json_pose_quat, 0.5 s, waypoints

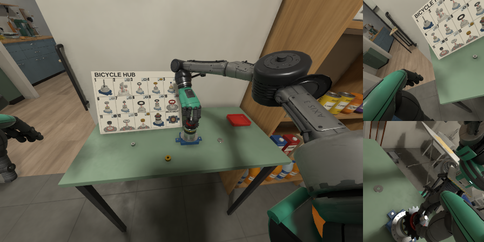R 511 -269 131, 0 0 -100, -100 -2 0, 18, tips 14 30 124, 24 63 125, 6 62 125, -10 43 56, -22 42 51. L 451 213 194, 0 0 -100, -100 0 0, 96, tips 15 12 123, 21 -106 124, 4 -106 125, -13 -107 122, -28 -104 102. Base. Camera 143 -37 448, 71 -36 -61, -41 -91 6
{"right": {"position": [0.511, -0.269, 0.131], "rotation": [0.000, -0.715, 0.699, 0.002], "gripper": 0.018, "thumb": [0.014, 0.030, 0.124], "index": [0.024, 0.063, 0.125], "middle": [0.006, 0.062, 0.125], "ring": [-0.010, 0.043, 0.056], "little": [-0.022, 0.042, 0.051]}, "left": {"position": [0.451, 0.213, 0.194], "rotation": [0.001, -0.707, 0.707, 0.002], "gripper": 0.096, "thumb": [0.015, 0.012, 0.123], "index": [0.021, -0.106, 0.124], "middle": [0.004, -0.106, 0.125], "ring": [-0.013, -0.107, 0.122], "little": [-0.028, -0.104, 0.102]}, "base": [0.000, 0.000, 0.000]}

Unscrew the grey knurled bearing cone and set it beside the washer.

{"right": {"position": [0.510, -0.270, 0.130], "rotation": [0.001, -0.417, 0.909, 0.002], "gripper": 0.024, "thumb": [0.015, 0.027, 0.124], "index": [0.024, 0.067, 0.125], "middle": [0.006, 0.066, 0.125], "ring": [-0.010, 0.042, 0.056]}, "left": {"position": [0.451, 0.212, 0.194], "rotation": [0.000, -0.707, 0.707, 0.000]}, "base": [0.000, 0.000, 0.001]}
